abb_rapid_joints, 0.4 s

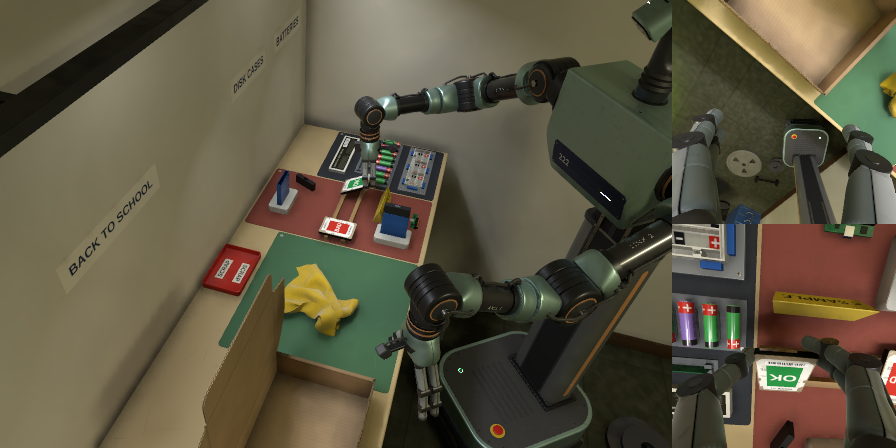R joints -1 56 90 61 -94 -62, 395 -512 72, -9 8 -99, 47 88 3, 56, tips 0 -39 146, 12 27 145, -12 42 147. L joints 57 0 58 0 -115 90, 656 237 229, 0 0 -100, 0 -100 0, 126, tips 0 75 145, 12 -74 147, -12 -74 147. Torso joints 759. Base. Camera 1020 672 1090, -30 -68 -67, -93 35 6
T_ROB_R: MoveAbsJ [-0.7,56.1,90.0,60.6,-94.4,-61.9], vmax, fine, tool0;
T_ROB_R: g_MoveTo 56.0;
T_ROB_R: Set_thumb [0.0,-38.8,145.6];
T_ROB_R: Set_index [11.5,26.8,145.2];
T_ROB_R: Set_middle [-11.5,41.8,146.9];
T_ROB_L: MoveAbsJ [57.1,0.0,58.2,0.0,-115.3,90.0], vmax, fine, tool0;
T_ROB_L: g_MoveTo 126.1;
T_ROB_L: Set_thumb [0.0,75.1,145.4];
T_ROB_L: Set_index [11.5,-74.1,146.5];
T_ROB_L: Set_middle [-11.5,-74.1,146.5];
Set_torso [758.5];
Set_base [0.0,0.0,0.0];

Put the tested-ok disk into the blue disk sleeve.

T_ROB_R: MoveAbsJ [-1.0,58.6,91.7,63.2,-94.9,-60.4], vmax, fine, tool0;
T_ROB_R: g_MoveTo 30.7;
T_ROB_R: Set_thumb [0.0,-7.1,136.0];
T_ROB_R: Set_index [11.5,11.3,140.6];
T_ROB_R: Set_middle [-11.5,6.9,138.5];
Set_base [-0.2,0.0,0.0];
